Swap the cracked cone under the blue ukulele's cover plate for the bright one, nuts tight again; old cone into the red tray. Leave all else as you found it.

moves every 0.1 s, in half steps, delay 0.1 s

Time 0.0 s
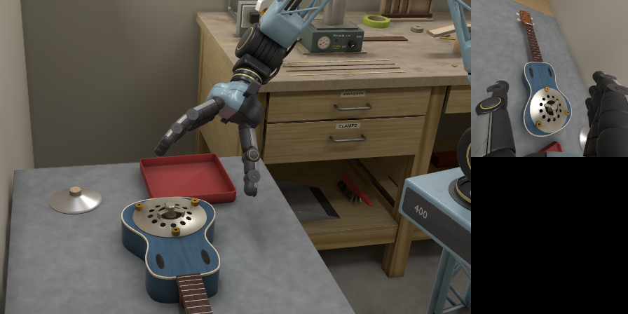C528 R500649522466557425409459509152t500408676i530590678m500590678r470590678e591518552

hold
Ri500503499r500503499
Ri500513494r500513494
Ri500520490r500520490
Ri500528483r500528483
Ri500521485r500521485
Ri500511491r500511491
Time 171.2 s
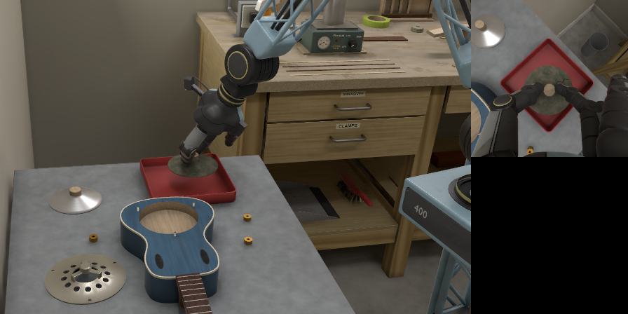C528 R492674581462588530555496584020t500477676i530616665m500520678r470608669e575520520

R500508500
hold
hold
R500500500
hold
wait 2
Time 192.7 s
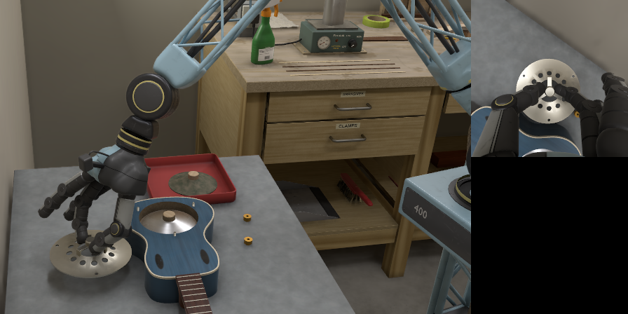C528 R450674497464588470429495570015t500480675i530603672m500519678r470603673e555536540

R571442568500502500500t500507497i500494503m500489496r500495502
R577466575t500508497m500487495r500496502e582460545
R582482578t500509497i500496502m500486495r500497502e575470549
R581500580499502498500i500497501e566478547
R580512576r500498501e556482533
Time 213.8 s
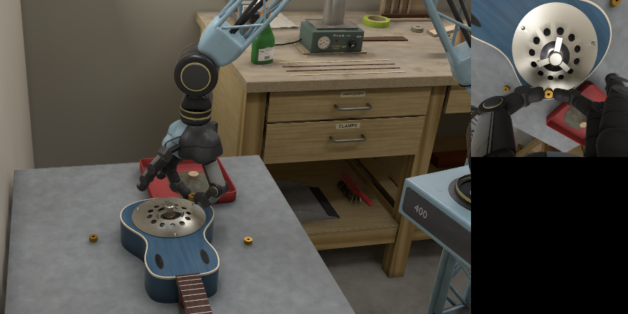C528 R492678538500600500421500561012t500480657i530609669m500515660r470613667e570524533

R503506503
R505506503
R502504501
R501504502
R500504500
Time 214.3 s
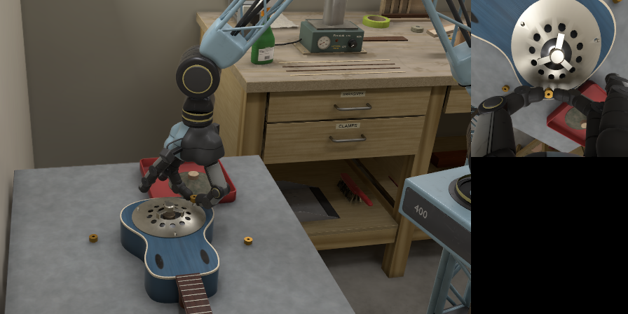C528 R493680538500600500421500561012t500480657i530609669m500515660r470613667e570524533

R500504500
R500504500
R500504500
R500504500
R500504500
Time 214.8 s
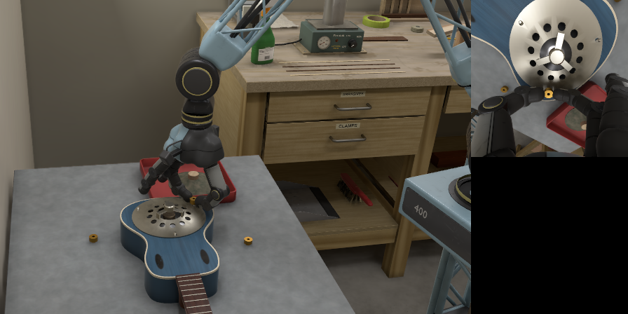C528 R493681538500600500421500561012t500480657i530609669m500515660r470613667e569525533

R500500500
hold
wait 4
R500500500500502500500
R500500500500518500500
R500498500500538500500
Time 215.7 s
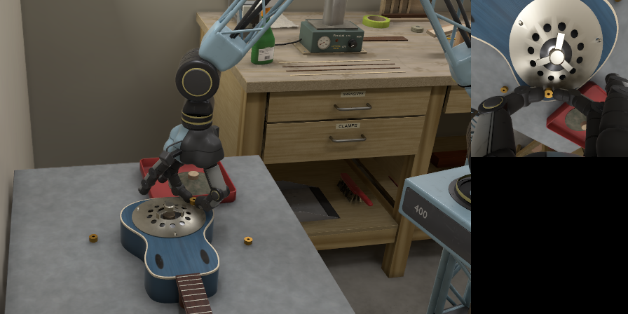C528 R493681538500600500421500562012t500480657i530609669m500515660r470613667e569525533

R500498500500554500500
R500500500500562500500
R500500500500562500500
R500500500500554500500
R500500500500532500500
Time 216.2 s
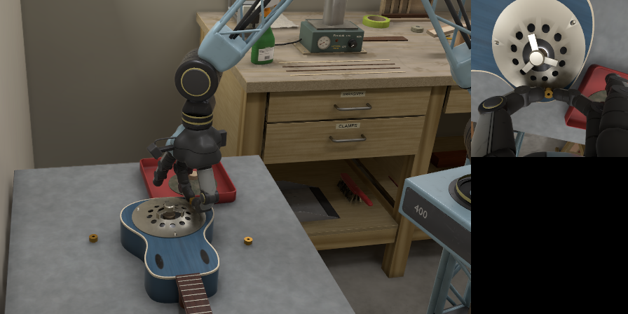C528 R493681539500600500457500590012t500480657i530609669m500515660r470613667e568524528

hold
hold
Rt500501500i500500499r500502498
Ri500500499m500499500r500501499
Rt500499500i500501500m500501500r500501500
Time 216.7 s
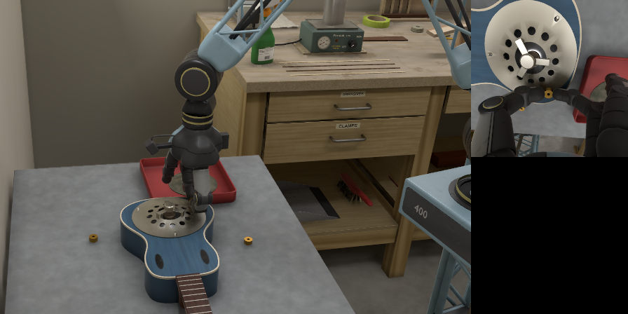C528 R493681538500600500470500595012t500480657i530608669m500515660r470612667e568524526

Ri500501500
Rt500499500m500501500
Rt500498500m500501500r500501500
Rt500496500m500503500r500498501
Rt500493500i500505496m500507500r500504497
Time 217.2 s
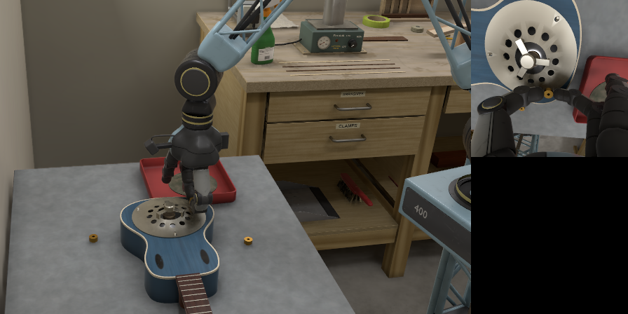C528 R493681539500600500470500595015t500478658i530609669m500516660r470613667e568524526

Rt500496500i500510492r500507495
Ri500512491m500505500r500507495
Ri500510492r500510491
Rt500501500i500507495
Rr500505496
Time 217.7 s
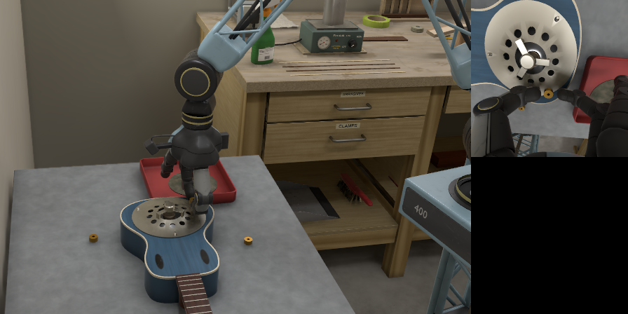C528 R493681539500600500470500595027t500473658i530620660m500524660r470618663e568524526

Ri500502498r500508493
R502498499
R502494499r500505496
R500488500i500501499
R500480500
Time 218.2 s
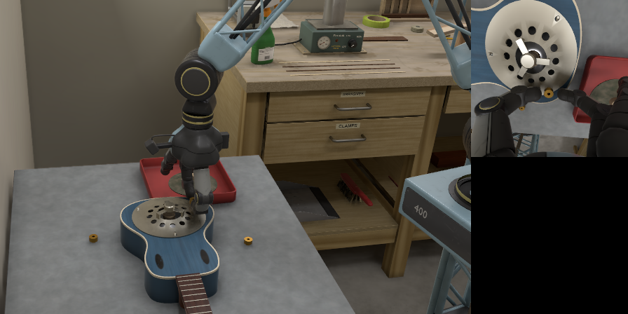C528 R493681538500600500470500595026t500474658i530624657m500524660r470624657e568524526

R508476498
R532482488
R560498478500498500500
R581516471500496500500
R591532468500494500500
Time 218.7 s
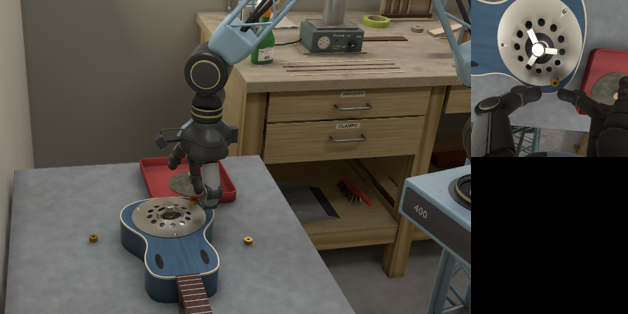C528 R499677536500600500470500595027t500474658i530624657m500524660r470625657e575520524

R588544467499494498500
R583552468499496498500
R558550479
R534542489500498500500
R514528496e481510507
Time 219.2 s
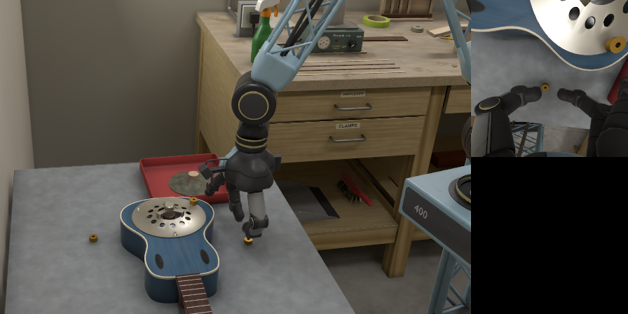C528 R520688528500600500466500594027t500474658i530624657m500524660r470625657e578518522

R506518498e486508508
R500508500e493504504
Re496502501
hold
hold
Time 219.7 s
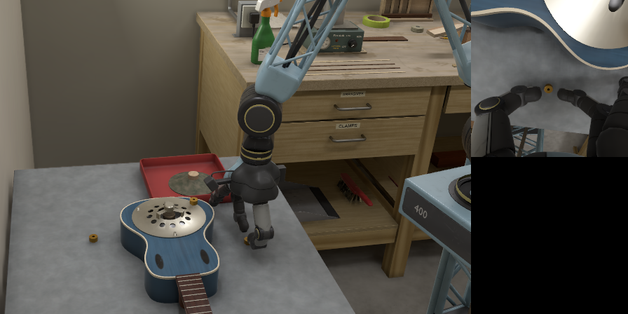C528 R521692528500600500465500594027t500474658i530624657m500524660r470625657e575520522

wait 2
R499504498
R498508499
R498510501
R500510500
R502512499
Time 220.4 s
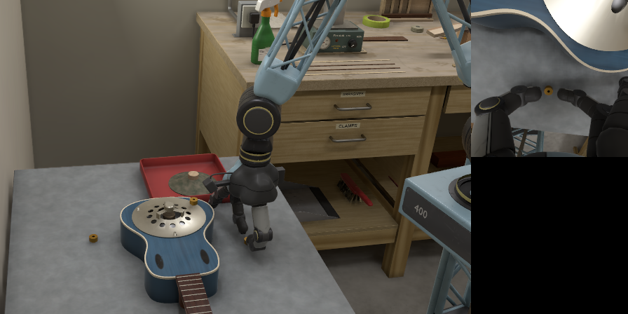C528 R521694527500600500465500594027t500474658i530624657m500524660r470625657e573521523

R502512499
R500512500
R500508500
R500506500
R500500500
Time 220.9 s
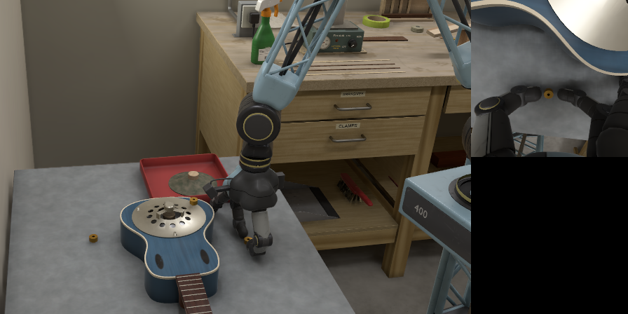C528 R521696527500600500465500594026t500474658i530624657m500524660r470625657e571522523

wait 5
Rt500501500m500499500
R502500501t500505500m500496500
hold
R502502499m500496500
Rt500503500m500496500
R500502500t500503500m500496500
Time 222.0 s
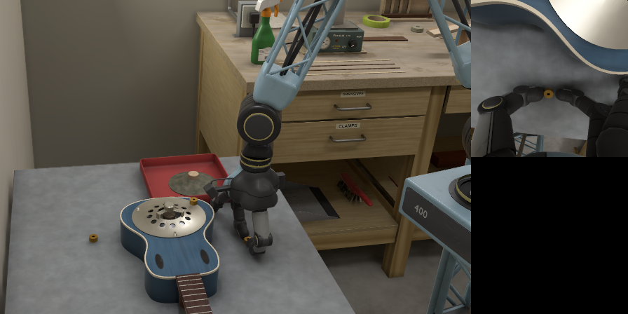C528 R522696528500600500465500594019t500478657i530624657m500520660r470625657e571522523

Rm500496501
Rt500503501m500497501
Rt500499500i500500501m500499500r500499501
Rt500500499i500495504m500498498r500495504
Ri500493506r500493506
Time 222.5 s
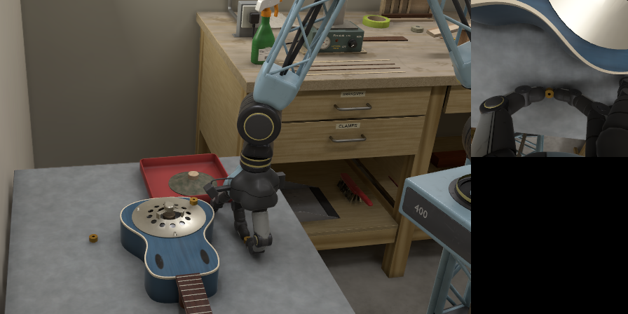C528 R522696528500600500465500594013t500480658i530625657m500517660r470624657e571522523

R500498500t500502499i500492506m500496499r500493506
R499490498i500493506m500497500r500492506
R499472498i500492506r500492506
R499452498500498500500i500493505r500494505
R493424498500492500500i500494504r500494504
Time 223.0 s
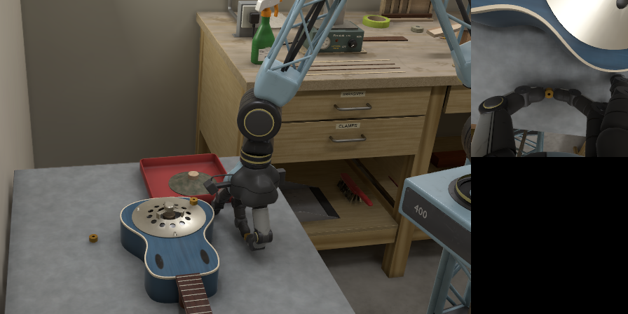C528 R521693527500600500465500594012t500480657i530614666m500516660r470614665e573521522

R486406493500480500500i500496503r500497502
R472402487500460500500i500497502r500500499
R460412480499440498500r500499500
R444436475499424498500r500497501
R437462473500416500500
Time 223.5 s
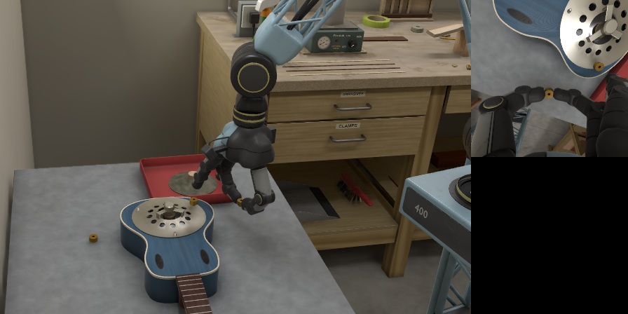C528 R515670524500600500436500577012t500480657i530608669m500516660r470610668e590513521

R437486471500414500500
R436500469500412500500
R436514469500412500500e444526525
R439522471500412500500
R439528471501412502500
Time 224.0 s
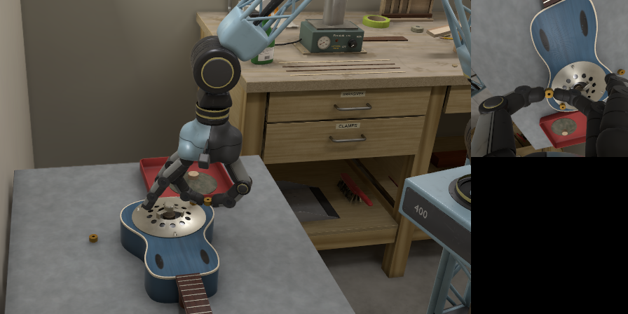C528 R498669517501600500400501509012t500480657i530608669m500516660r470607669e581517525

R439532471499416502500t500502500m500496498
R445534473499426502500
R456532481501440502500
R476524488501464502500
R493516496
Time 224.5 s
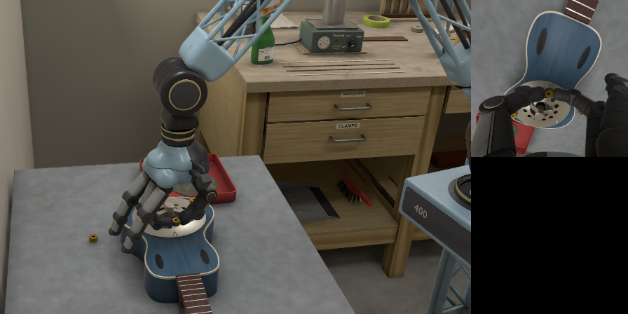C528 R484677511500600501416501446012t500480658i530608669m500516660r470607669e566526530

hold
hold
hold
R500500500
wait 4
R502502501
R503504503
